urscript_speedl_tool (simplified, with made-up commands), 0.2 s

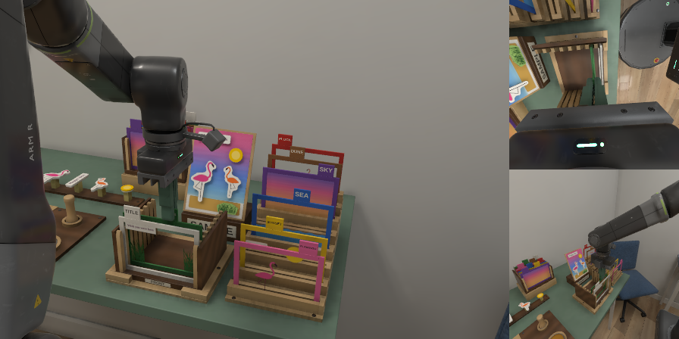R -131 373 656, 1 100 -1, -26 0 -96, 2. Camera 518, 2 40 92, 100 -4 0

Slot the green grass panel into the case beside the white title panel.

speedl(in_tool([0.000, 0.000, 0.000, 0.00, 0.00, 0.00]), a=5)
rq_move(204)
